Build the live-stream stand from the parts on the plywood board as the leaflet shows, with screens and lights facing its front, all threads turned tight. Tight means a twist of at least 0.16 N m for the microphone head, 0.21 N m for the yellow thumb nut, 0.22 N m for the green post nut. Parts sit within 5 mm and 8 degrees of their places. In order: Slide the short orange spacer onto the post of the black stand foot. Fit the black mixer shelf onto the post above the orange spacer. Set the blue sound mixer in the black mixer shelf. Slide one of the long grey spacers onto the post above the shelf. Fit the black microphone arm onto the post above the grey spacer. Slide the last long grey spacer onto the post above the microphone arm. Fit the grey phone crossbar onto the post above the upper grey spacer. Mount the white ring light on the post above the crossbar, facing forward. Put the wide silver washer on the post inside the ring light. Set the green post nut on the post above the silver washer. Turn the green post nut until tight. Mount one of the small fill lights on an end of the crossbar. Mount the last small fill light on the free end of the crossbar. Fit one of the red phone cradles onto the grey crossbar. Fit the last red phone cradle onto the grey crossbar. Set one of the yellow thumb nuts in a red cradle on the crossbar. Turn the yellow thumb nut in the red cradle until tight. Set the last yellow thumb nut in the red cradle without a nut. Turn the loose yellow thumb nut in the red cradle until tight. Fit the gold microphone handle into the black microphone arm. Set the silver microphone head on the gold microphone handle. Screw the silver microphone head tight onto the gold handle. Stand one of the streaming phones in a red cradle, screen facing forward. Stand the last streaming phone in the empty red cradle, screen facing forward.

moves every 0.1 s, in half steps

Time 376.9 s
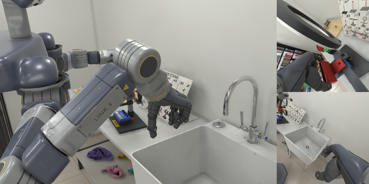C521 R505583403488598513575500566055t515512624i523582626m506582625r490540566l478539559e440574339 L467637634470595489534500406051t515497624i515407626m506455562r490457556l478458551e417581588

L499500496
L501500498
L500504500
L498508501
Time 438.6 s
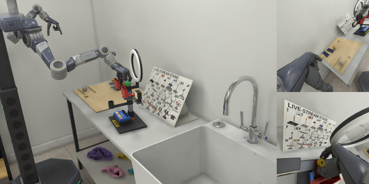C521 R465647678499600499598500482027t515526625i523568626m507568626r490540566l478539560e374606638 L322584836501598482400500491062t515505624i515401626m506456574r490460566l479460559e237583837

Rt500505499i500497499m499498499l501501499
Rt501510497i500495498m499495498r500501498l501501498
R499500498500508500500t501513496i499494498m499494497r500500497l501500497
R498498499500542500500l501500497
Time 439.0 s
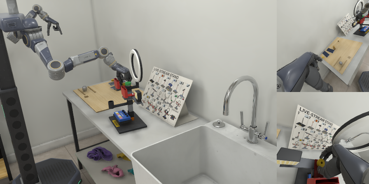C521 R465647678500600499599500490022t515528624i524566625m506565624r490541564l479539558e373606637 L322584836501598482400499491062t515505624i515401626m506456574r490460566l479460559e237583837

R500498500500582500500t501514496m500496499r500500497e542504547
R500498500500604500500i499493499m500495499r500500497l500500497
R499498498500610500500r500500497e569490576
R499498498500612500500r500500497l500500498
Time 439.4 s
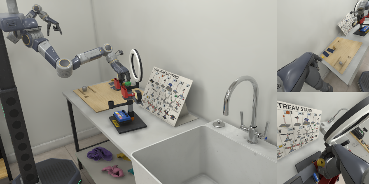C521 R465647678500600500569500428021t514529624i523565625m506565625r490540561l479539555e384606650 L322584836501598482400500491062t515505624i515401626m506456574r490460566l479460559e237583837

R499498498500610500500t502511498i499495499m500496499l500500498
R499498498498606501500t501505499i500499499m500499499r500501500l501500500e562464595
R499498496498602501500t501500500i500501500m500501500r500500502l500500501
R498498499500570500500t501499500i500503500m500503500r500500502
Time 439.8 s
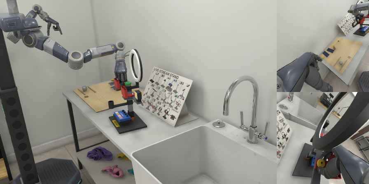C521 R465647678500600500496500400023t513527624i523565625m506565625r491540560l479539554e397600669 L322584836501598482400500491062t515505624i515401626m506456574r490460566l479460559e237583837

Rt501498499i500504500m500504500
R497498497501474502500t501496500i500505500m500504500
R496498495501428502500m500503500
R497500497500402500500t501497500m500502500r500500502l500500502e453534413
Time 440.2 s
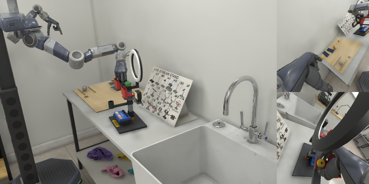C521 R465647678499600500510500400031t514524624i523571625m506570625r491540561l479539555e395602666 L322584836501598482400499491062t515505624i515401626m506456574r490460566l479460559e237583837

R498500499500394500500m500502500l500500503
R498500501500392500500t501499500r499500503l500500504e438520411
R498500501502390499500t501500500m500500501r499500504
R498500501502390499500t501504500i500496500m500496500e434506425
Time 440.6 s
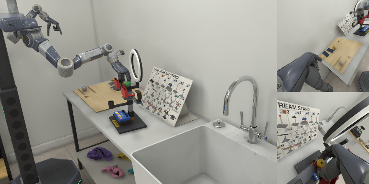C521 R465647678499600499580500440034t515522624i523571625m506571625r490540564l478539559e382607647 L322584836501598482400500491062t515505624i515401626m506456574r490460566l479460559e237583837

R498498499502392499500
R499496498501422498500i500496500m500495500
R499496498501466498500t500503500i500496500m500496500
hold
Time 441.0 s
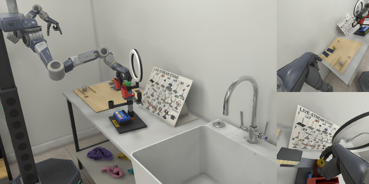C521 R465647678500600499600500492026t515526624i524567625m506566625r490540566l478539559e373607638 L322583836501598482400500491062t515505624i515401626m506456574r490460566l479460559e237583837

R499500498500502500500t500503501i501500500m501500500
R499500498500532500500t500502499i500499499m500498499r500500499e513500511
R498500499502572499500t501508498i499497499m500496499r500500497l501500498
R500498500500598500500t502513496i499493498m500493497e556502559
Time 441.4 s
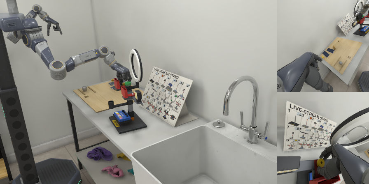C521 R465647678500600500594500467024t514527624i524566625m506566625r490540565l478539559e376607641 L322584836501598482400500491062t515505624i515401626m506456574r490460566l479460559e237583837

R500498500500610500500r500500497l501500497
R500498500500612500500t502513497i499493499r500500497e571484584
R500498500498612501500i499494499
R499498498498610501500t501506499i499498500m500497500r500500499
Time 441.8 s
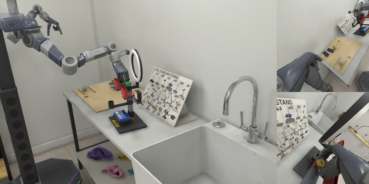C521 R465647678499600500540500408022t514527624i524564625m507564624r490540562l479539556e390605658 L322584836501598482400500491062t515505624i515401626m506456574r490460566l479460559e237583837

R499498498498606501500t501500500i500501500m500501500r500500502l500500501
R499498498498582501500t501499500i500502500m500502500r500500502
R498498499500542500500t501498500i500504500m500503500
Rt501497500i500504500m500503500
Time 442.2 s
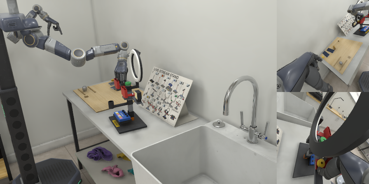C521 R465647678499600500483500401026t514525624i524567625m507567625r490540563l479539557e398599674 L322584836501598482400499491062t515505624i515401626m506456574r490460566l479460559e237583837

hold
Rt500499500
hold
hold
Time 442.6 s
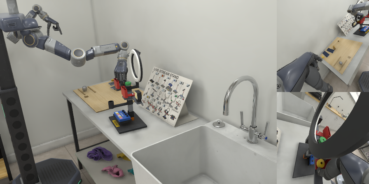C521 R465647678499600500482500402031t515523624i524570625m507569625r490540564l479539557e398599674 L322584836501598482400500491062t515505624i515401626m506456574r490460566l479460559e237583837

R500500500500458500500e483514459
R499500498500416500500
R495500497500398500500t500499500i500501500m500502500r500500501l500500501
R495498497499392498500r500500502l500500502e441530408
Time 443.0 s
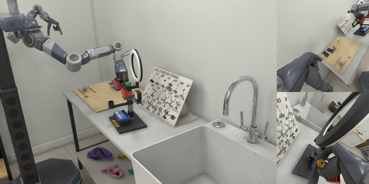C521 R465647678499600499533500406031t514523624i524570625m507569625r490540564l479539557e391605660 L322584836501598482400499491062t515505624i515401626m506456574r490460566l479460559e237583837

R496500499500392500500i500502500m500502500
R498500501502392499500t501502500i500498500m500498500l501500502e435512421
R500498500502390499500t501505500i500495500m500495500
R499498498502394499500e445494436
